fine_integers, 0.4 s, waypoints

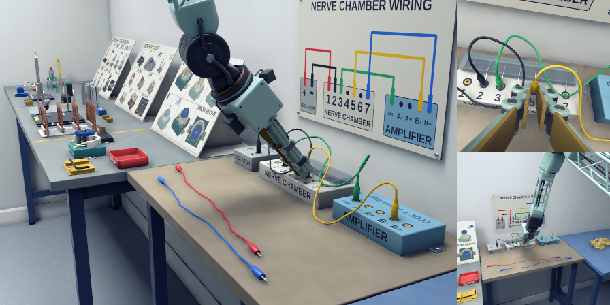R 953 242 70, 65 1 -76, 3 -100 1, 10. Camera 365 -687 405, 40 88 -27, 91 -41 -1
95300,24240,6978,-29434,-440,-10951,1027

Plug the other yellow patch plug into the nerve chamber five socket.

95315,24247,7050,-29489,-410,-10612,0
